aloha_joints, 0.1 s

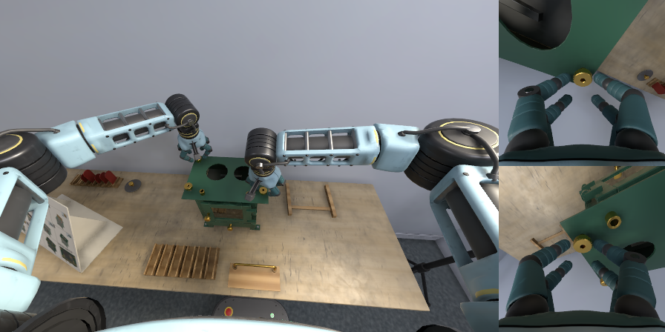R joints 92 19 -102 103 -105 84 -158, 454 -29 302, 23 -11 -97, 43 90 0, 31, tips 18 -24 131, 19 24 131, -19 23 131, -19 -23 131. L joints 86 42 -94 87 -108 78 163, 580 227 303, 24 11 -97, -43 90 0, 31, tips 19 24 131, 19 -23 131, -19 -23 131, -19 23 131. Torso joints 847. Base. Camera 132 5 782, 64 4 -77, 6 -100 0
[1.493, 0.732, -1.637, 1.520, -1.879, 1.363, 2.847, 0.28, 0.019, 0.024, 0.131, 0.019, -0.023, 0.131, -0.019, -0.023, 0.131, -0.019, 0.023, 0.131, 1.600, 0.325, -1.777, 1.790, -1.836, 1.466, -2.763, 0.28, 0.018, -0.024, 0.131, 0.019, 0.024, 0.131, -0.019, 0.023, 0.131, -0.019, -0.023, 0.131, 0.847, 0.000, 0.000, 0.000]

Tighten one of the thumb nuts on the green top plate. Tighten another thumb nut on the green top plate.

[1.491, 0.724, -1.636, 1.512, -1.881, 1.376, 2.897, 0.28, 0.019, 0.024, 0.131, 0.019, -0.024, 0.131, -0.019, -0.023, 0.131, -0.019, 0.023, 0.131, 1.601, 0.331, -1.779, 1.796, -1.839, 1.454, -2.810, 0.28, 0.018, -0.023, 0.131, 0.019, 0.024, 0.131, -0.019, 0.022, 0.130, -0.019, -0.023, 0.131, 0.847, 0.000, 0.000, 0.000]
